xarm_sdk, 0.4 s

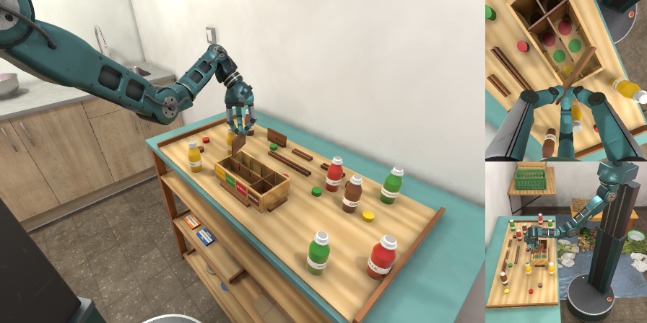R 530 -244 171, -13 -5 -99, 18 98 -8, 0, tips 0 -12 153, 6 3 152, -6 3 152. Base. Camera -220 -421 577, 80 19 -57, 20 -98 -4
arm.set_servo_cartesian([529.7, -244.4, 170.7, -175.6, -6.5, 168.9])
arm.set_gripper_position(1)
arm.move_thumb(0.0, -12.0, 152.6)
arm.move_index(5.7, 3.3, 152.4)
arm.move_middle(-5.6, 3.3, 151.7)
base.move(0.0, 0.0, 0.0)

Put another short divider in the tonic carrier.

arm.set_servo_cartesian([505.1, -260.6, 147.6, -175.4, -6.9, 144.1])
arm.set_gripper_position(30)
arm.move_thumb(0.0, 3.2, 144.6)
arm.move_index(-13.3, -7.1, 139.1)
arm.move_middle(11.6, -6.3, 139.0)
base.move(-0.3, 0.0, 0.0)
